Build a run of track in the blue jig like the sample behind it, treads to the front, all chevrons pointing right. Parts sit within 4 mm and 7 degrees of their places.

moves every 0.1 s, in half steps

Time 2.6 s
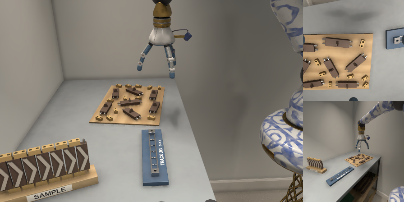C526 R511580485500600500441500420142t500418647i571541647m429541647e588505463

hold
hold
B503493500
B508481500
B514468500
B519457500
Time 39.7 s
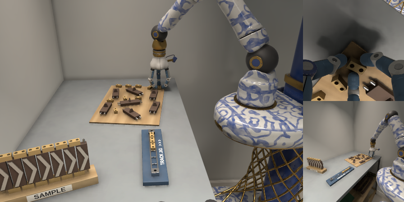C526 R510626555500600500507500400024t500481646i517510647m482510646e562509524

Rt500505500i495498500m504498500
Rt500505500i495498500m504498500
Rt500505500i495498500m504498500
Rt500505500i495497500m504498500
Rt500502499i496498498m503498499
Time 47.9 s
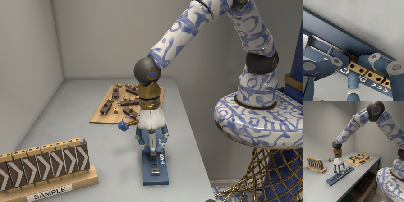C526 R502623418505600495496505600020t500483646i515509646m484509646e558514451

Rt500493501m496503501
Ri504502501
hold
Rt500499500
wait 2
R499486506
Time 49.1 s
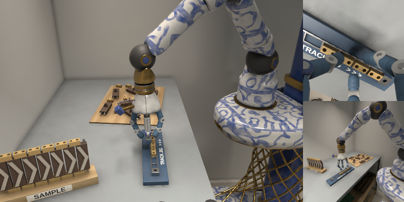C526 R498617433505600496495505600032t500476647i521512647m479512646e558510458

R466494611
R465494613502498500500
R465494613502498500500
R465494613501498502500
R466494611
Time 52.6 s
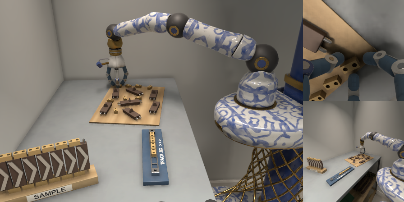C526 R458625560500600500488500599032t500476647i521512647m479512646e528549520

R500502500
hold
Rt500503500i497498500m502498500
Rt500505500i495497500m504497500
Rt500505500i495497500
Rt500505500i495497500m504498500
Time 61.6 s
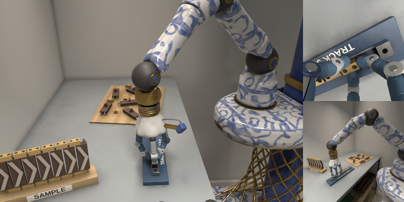C526 R503623410507600499418505444013t500486646i512507646m486508646e549518457

Rt500501499m502499499
Rt500499500i501500500m499500500
Ri501501500m499500500
Rt500499500i502501500m498501500
Rt500498500i502502500m498501500
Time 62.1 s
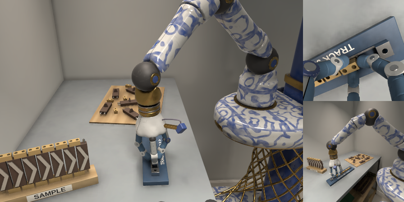C526 R503623410507600499418505444016t500484646i513507646m485509646e549518457

Rt500496500i504502500m496502500
Rt500493500i507504500m494503500
Rm496502500
hold
Rm499501500
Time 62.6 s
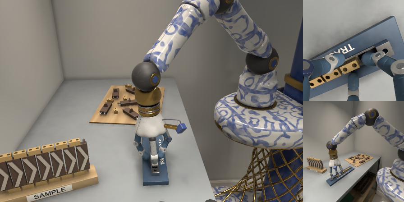C526 R503623410507600499418505444031t500477646i520511646m480511646e549518457

hold
hold
R499484506500498500500t500501500i499500500m501499500
R496470518500494500500t500504499i494497498m506497498
R486468550504484501500t500501500i498499500m501499500
R477476583507474504500i501501501m499501501
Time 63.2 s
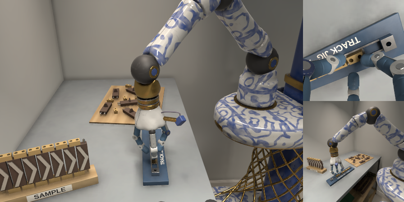C526 R502619415507600501421506439025t500479646i517510645m482510645e550515460

R470484604509466504500t500498501
R468490612510464502500
R465492615510462502500i501500500
R465492615512462503500
R467492615512462501500
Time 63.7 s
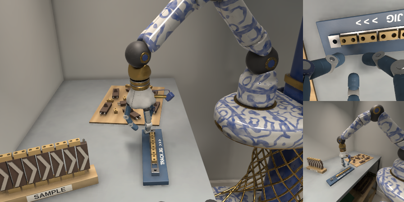C526 R493616444502599510445509417030t500477647i520511647m480512647e551510472

R467492615512462501500
R467492615512462501500
R467492615515462499500
R465492613515464499500
R465494613513464497500
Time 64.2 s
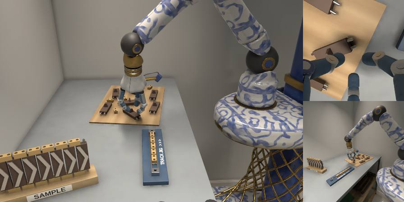C526 R484614475497598521477520405030t500477647i520511647m480512647e551508483

R467494615513462497500
R467494615515462497500
R467492614515464495500
R467494614515466495500
R469500608515466495500
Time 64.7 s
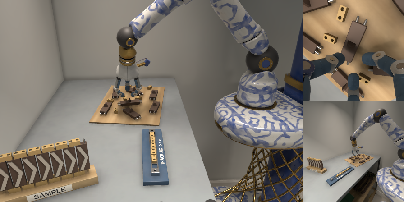C526 R475612507493595531510532406030t500477647i520511647m480512647e549510494

R474508593514470495500e485514538
R482518559509480498500
R491528529504492499500
R498520508502498500500
hold
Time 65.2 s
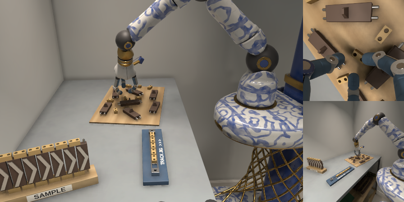C526 R471616521490593536526537411030t500477647i520511647m480512647e545513500

hold
hold
hold
hold
R499512504
R498526508
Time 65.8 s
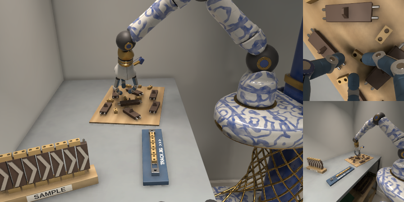C526 R471617521490593536526538411030t500477647i520511647m480512647e545513499

R495534511
R497534512
R498526510
R499516506
R499508504
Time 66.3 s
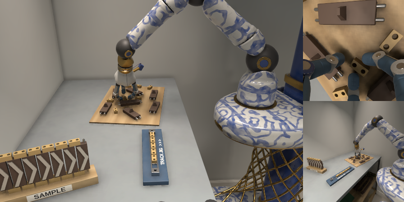C526 R471625524490593536526537411030t500477647i520511647m480512647e541517501

hold
hold
Rt500503500i497499500m502498500
Rt500506500i495498500m504497500
Rm505497500
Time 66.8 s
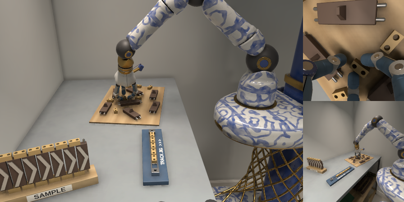C526 R470625524490593536526538411023t500481647i517510647m483510647e541517501

Rt500506500i495497500m505497500
Rt500502499i498498499m503499499
Rt500505498i494496497m506497497
Rt500501499i499499499m502499499
Rt500504499i495498498m505497498
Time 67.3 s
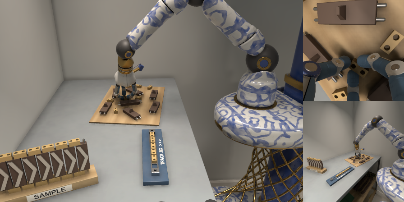C526 R470625524490593536526538411014t500486645i514507646m486507646e541517501

Ri495498498
Rm505498498
Ri495498498
R500496500
R500482498
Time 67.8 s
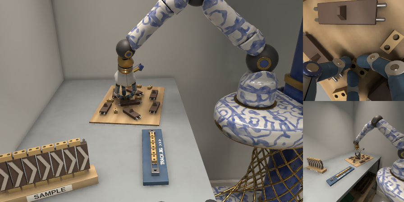C526 R470624524490593536526538411012t500488645i513506646m487506646e541517501

R501464494
R507450477
R513446454501502502500i495499498
R523464421501504502500m505499498
R530484396501506502500
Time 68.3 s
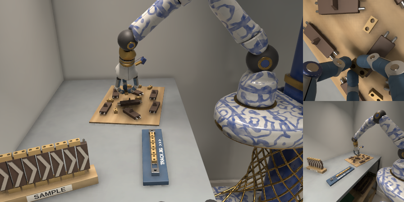C526 R474614511489592537523539411012t500488645i513506646m487506646e547511496

R533498385501506502500
R534500381501506502500
R536500381501508502500
R534500381501508504500
R534500383501506504500
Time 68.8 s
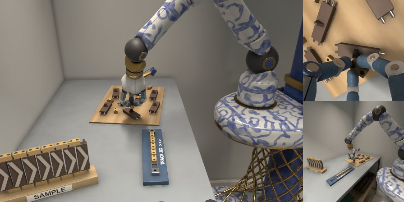C526 R483614479487591539516541410012t500488645i513506646m487506646e551508481

R534500383501506502500
R534500383501506502500
R534500381501506504500
R534500381501506504500
R534500383501506504500
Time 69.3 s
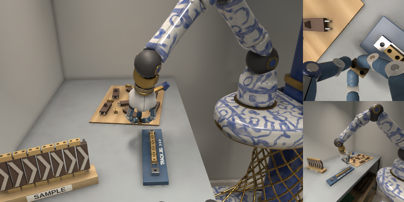C526 R492613448486590542509543410012t500488645i513506646m487506646e552511466

R533502385501506504500
R536500383501506504500
R536500381501506502500
R534502383501506502500m506499498
R530508390501506504500
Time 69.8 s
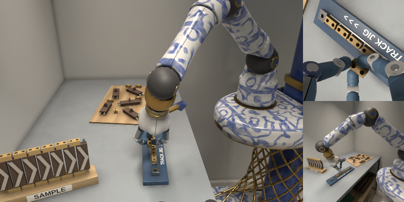C526 R500614416486589544503545411012t500488645i513506646m487507646e552520448

R529514404501506504500
R519524437
R509530471
R502520492498500501500i495500498
R500508500
